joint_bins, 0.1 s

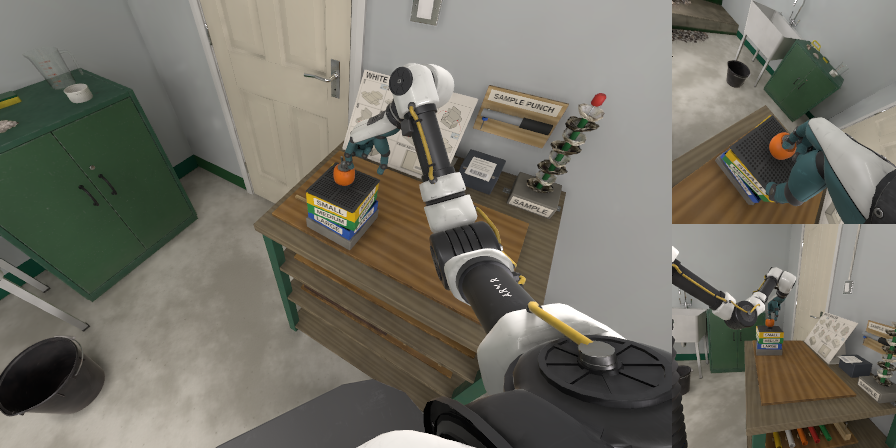R joints 43 28 85 55 -103 -40, 558 -331 242, 0 0 -100, 64 77 0, 37, tips 15 10 124, 15 80 126, 7 43 74, -10 40 66, -21 39 60. Torso joints 445. Base. Head -24 49. Camera 64 -37 694, 60 -26 -76, -41 -91 0

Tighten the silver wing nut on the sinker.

128 128 128 128 128 128 100 128 128 128 128 129 127 128 128 128 128 128 128 128 128 128 128 128 128 128 128 128
